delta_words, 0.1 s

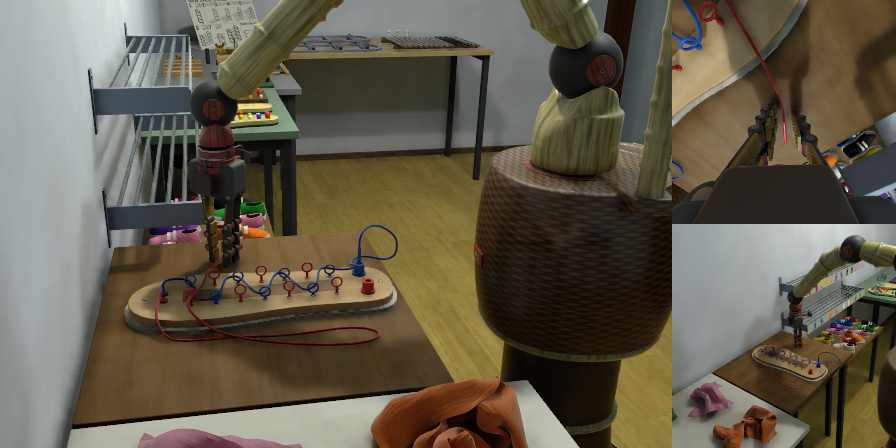R -206 535 1202, 0 100 0, -91 0 41, 23. Camera 556, 0 37 93, 100 -1 0

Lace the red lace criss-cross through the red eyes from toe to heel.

R right 1 down 3 tipaway 0 close 23
